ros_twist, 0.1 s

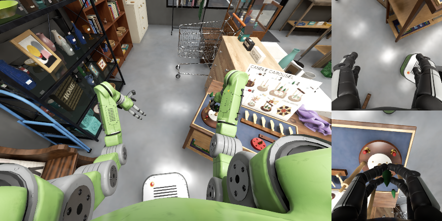R 497 -378 152, 9 -6 -99, 50 87 -1, 0, tips 18 -5 146, 18 8 146, -18 14 146, -18 -15 146. L 561 142 128, 19 -42 -89, -88 -47 3, 126, tips 18 74 147, 18 -74 147, -18 -74 147, -18 74 147. Base. Camera 106 -7 737, 57 -6 -82, -10 -100 0

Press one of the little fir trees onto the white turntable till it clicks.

right_twist: {linear: {x: -0.004, y: 0.005, z: -0.014}, angular: {x: 0.00, y: 0.00, z: 0.00}}
right_gripper: {position: 0.000}
right_thumb: {thumb_x: 0.000, thumb_y: 0.000, thumb_z: 0.000}
right_index: {index_x: 0.000, index_y: 0.000, index_z: 0.000}
right_middle: {middle_x: 0.000, middle_y: 0.000, middle_z: 0.000}
right_ring: {ring_x: 0.000, ring_y: 0.000, ring_z: 0.000}
left_twist: {linear: {x: 0.000, y: 0.000, z: 0.000}, angular: {x: 0.00, y: 0.00, z: 0.00}}
left_gripper: {position: 0.126}
left_thumb: {thumb_x: 0.000, thumb_y: 0.000, thumb_z: 0.000}
left_index: {index_x: 0.000, index_y: 0.000, index_z: 0.000}
left_middle: {middle_x: 0.000, middle_y: 0.000, middle_z: 0.000}
left_ring: {ring_x: 0.000, ring_y: 0.000, ring_z: 0.000}
cmd_vel: {linear: {x: 0.000, y: 0.000}, angular: {z: 0.00}}
